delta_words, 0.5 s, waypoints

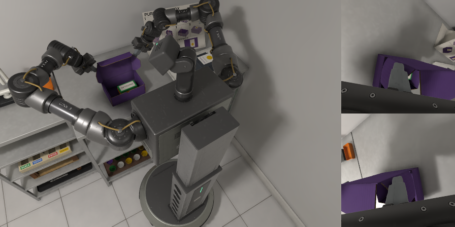R -185 900 1043, -54 84 0, 75 48 46, 0. L -395 900 919, 26 84 47, 76 -48 44, 0. Base. Camera 1091, 2 82 57, 100 -3 0

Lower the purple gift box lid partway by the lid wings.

R left 1 down 4 near 21 tipaway 0 open 1 L right 21 down 5 near 10 tipaway 0
